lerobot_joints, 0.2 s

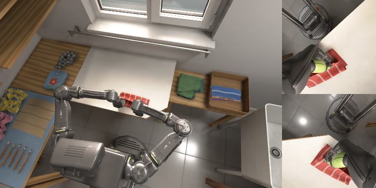R joints 90 37 -92 117 81 -86 -97, 445 -125 863, 71 -3 -70, -70 4 -71, 0, tips 14 41 125, 19 49 125, 5 48 126, -13 47 122, -27 49 109. L joints 101 26 -104 108 88 -77 -101, 467 74 865, 71 -3 -70, 70 -4 71, 0, tips 13 -42 125, 20 -52 126, 4 -49 125, -12 -47 122, -28 -49 110. Torso joints 326. Base. Camera 144 -255 1887, 36 16 -92, 25 -97 -7
{"right_j1.pos": 90.2, "right_j2.pos": 36.9, "right_j3.pos": -91.9, "right_j4.pos": 116.7, "right_j5.pos": 80.8, "right_j6.pos": -86.5, "right_j7.pos": -97.0, "right_grip.pos": 0, "right_thumb_x.pos": 14.2, "right_thumb_y.pos": 40.9, "right_thumb_z.pos": 124.7, "right_index_x.pos": 18.7, "right_index_y.pos": 49.4, "right_index_z.pos": 125.1, "right_middle_x.pos": 5.4, "right_middle_y.pos": 47.6, "right_middle_z.pos": 125.8, "right_ring_x.pos": -12.7, "right_ring_y.pos": 47.0, "right_ring_z.pos": 121.8, "right_little_x.pos": -27.2, "right_little_y.pos": 48.7, "right_little_z.pos": 109.4, "left_j1.pos": 100.6, "left_j2.pos": 26.0, "left_j3.pos": -103.7, "left_j4.pos": 107.7, "left_j5.pos": 88.1, "left_j6.pos": -77.2, "left_j7.pos": -101.2, "left_grip.pos": 0, "left_thumb_x.pos": 12.7, "left_thumb_y.pos": -42.3, "left_thumb_z.pos": 125.0, "left_index_x.pos": 19.6, "left_index_y.pos": -51.5, "left_index_z.pos": 125.9, "left_middle_x.pos": 4.2, "left_middle_y.pos": -49.3, "left_middle_z.pos": 125.2, "left_ring_x.pos": -12.2, "left_ring_y.pos": -46.6, "left_ring_z.pos": 121.8, "left_little_x.pos": -28.0, "left_little_y.pos": -49.3, "left_little_z.pos": 109.7, "t1.pos": 326.3, "forward.pos": 0.0, "left.pos": 0.0, "turn_left.pos": 0.0}

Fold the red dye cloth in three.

{"right_j1.pos": 89.1, "right_j2.pos": 37.2, "right_j3.pos": -92.6, "right_j4.pos": 118.5, "right_j5.pos": 79.4, "right_j6.pos": -86.0, "right_j7.pos": -95.3, "right_grip.pos": 0, "right_thumb_x.pos": 18.3, "right_thumb_y.pos": 68.0, "right_thumb_z.pos": 112.5, "right_index_x.pos": 19.6, "right_index_y.pos": 33.9, "right_index_z.pos": 118.8, "right_middle_x.pos": 4.7, "right_middle_y.pos": 39.9, "right_middle_z.pos": 121.7, "right_ring_x.pos": -12.7, "right_ring_y.pos": 47.0, "right_ring_z.pos": 121.8, "right_little_x.pos": -27.1, "right_little_y.pos": 48.6, "right_little_z.pos": 109.4, "left_j1.pos": 99.6, "left_j2.pos": 26.5, "left_j3.pos": -104.4, "left_j4.pos": 110.0, "left_j5.pos": 86.4, "left_j6.pos": -76.4, "left_j7.pos": -99.1, "left_grip.pos": 0, "left_thumb_x.pos": 17.8, "left_thumb_y.pos": -70.9, "left_thumb_z.pos": 112.0, "left_index_x.pos": 19.5, "left_index_y.pos": -34.0, "left_index_z.pos": 118.2, "left_middle_x.pos": 4.8, "left_middle_y.pos": -41.9, "left_middle_z.pos": 121.4, "left_ring_x.pos": -12.2, "left_ring_y.pos": -46.5, "left_ring_z.pos": 121.8, "left_little_x.pos": -27.9, "left_little_y.pos": -50.0, "left_little_z.pos": 109.6, "t1.pos": 326.3, "forward.pos": 0.0, "left.pos": 0.0, "turn_left.pos": 0.0}
